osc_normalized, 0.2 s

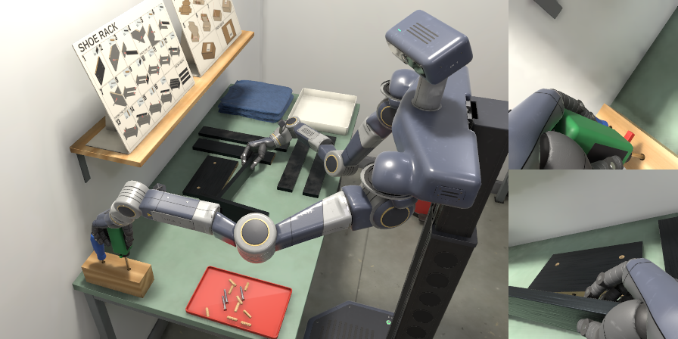R 567 -278 47, 7 84 -54, 100 -6 4, 9, tips 18 36 124, 25 60 125, 3 60 124, -13 60 121, -27 60 109. L 735 329 194, 1 9 -100, -93 36 2, 33, tips 29 -23 123, 21 -73 126, 4 -67 125, -12 -59 120, -28 -67 109. Base. Camera 131 1002 1093, 24 -75 -62, -95 -31 0

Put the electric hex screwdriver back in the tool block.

[0.000, 0.000, 0.000, 0.000, 0.000, 0.000, 1.00, 0.000, 0.000, 0.000, 0.000, 0.000, 0.000, 0.000, 0.000, 0.000, 0.000, 0.000, 0.000, 0.000, 0.000, 0.000, 0.000, 0.000, -0.110, 0.000, 0.000, -0.007, 0.62, 0.000, 0.000, 0.000, 0.000, 0.000, 0.000, 0.000, 0.000, 0.000, 0.000, -0.007, 0.003, 0.000, 0.000, 0.000, 0.000, 0.000, 0.000]
